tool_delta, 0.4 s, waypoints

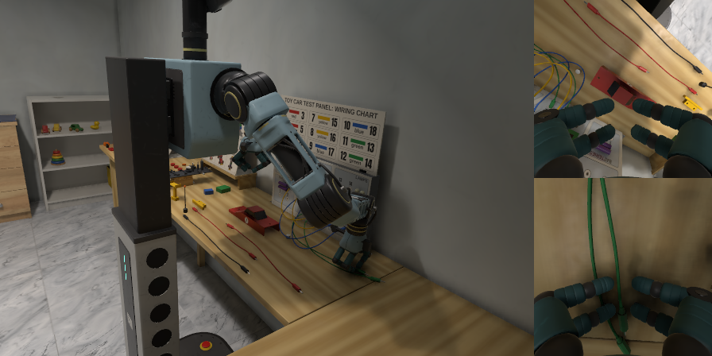R 286 600 947, -2 100 2, 75 0 66, 18, tips 19 -17 109, 19 17 109, -19 17 109, -19 -17 109. L -37 376 1189, 0 100 0, -95 0 33, 19, tips 19 18 109, 19 -17 109, -19 -17 109, -19 17 109. Base. Camera 593, 2 31 95, 100 -5 0

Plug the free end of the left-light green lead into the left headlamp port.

R497500502500500499487t500508500i500493500m500493500r500507500 L500500500499500500501t500500500i500500500m500500500r500500500 B500500500
